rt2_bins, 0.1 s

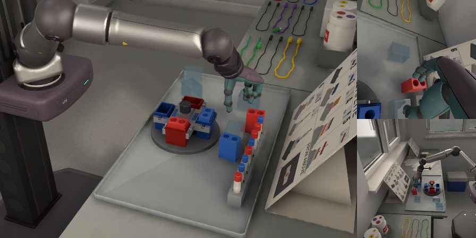R 658 38 107, 0 0 -100, 47 88 0, 56, tips 15 11 124, 24 82 125, 7 82 125, -10 40 66, -21 39 59. Base. Camera 882 -968 778, -30 76 -58, 93 36 -1

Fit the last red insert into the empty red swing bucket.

0 132 131 126 127 128 142 107 128 128 128 128 128 128 128 128 128 128 128 128 128 128 128 128 128 128
